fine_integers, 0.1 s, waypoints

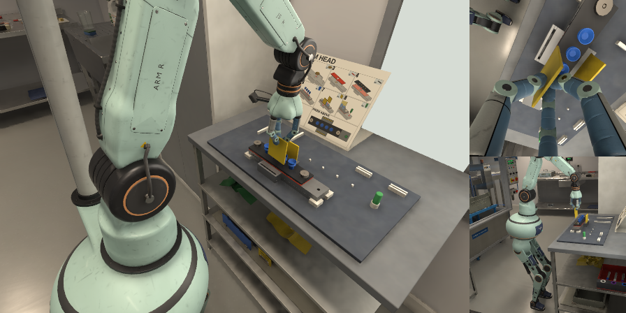R 399 27 162, -3 5 -100, 100 0 -3, 0, tips 0 -9 147, 6 5 146, -6 5 146. Base. Camera -92 -391 597, 48 62 -62, 78 -62 -2
39938,2747,16193,-21832,-21765,-271,11,0,-937,14731,585,476,14555,-557,464,14609,0,0,0

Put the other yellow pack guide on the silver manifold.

38554,4488,13198,-21698,-21627,-221,776,0,1063,13530,-714,-924,13455,843,-1135,13309,-56,23,-1
